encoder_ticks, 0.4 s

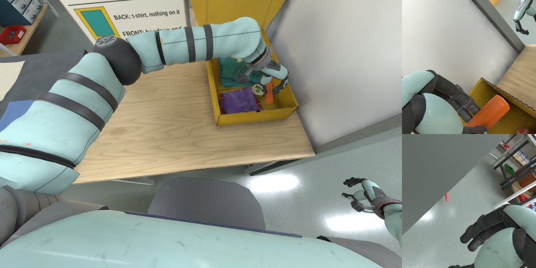R joints -41 36 27 128 50 -60 44, 231 -503 722, -1 0 -100, 88 -47 -1, 30, tips 13 18 105, 18 61 106, 3 61 106. L joints 94 20 -72 75 115 -52 -12, 495 -178 900, -1 -19 -98, 0 98 -19, 14, tips 12 -25 104, 18 -51 105, 4 -52 105. Torso joints 180. Base. Head 7 55. Camera 166 6 1271, 38 7 -92, 11 -99 -3
1582,2463,2361,3503,2612,1370,2546,30,13,18,105,18,61,106,3,61,106,3114,2281,1234,2899,3357,1462,1914,14,12,-25,104,18,-51,105,4,-52,105,180,0,0,2048,2124,2679

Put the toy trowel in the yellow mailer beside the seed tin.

1582,2463,2361,3504,2612,1370,2546,30,13,18,104,18,61,106,3,61,106,3099,2197,1255,2781,3374,1447,1835,0,13,-35,101,17,-43,103,3,-48,104,180,0,0,2048,2124,2679
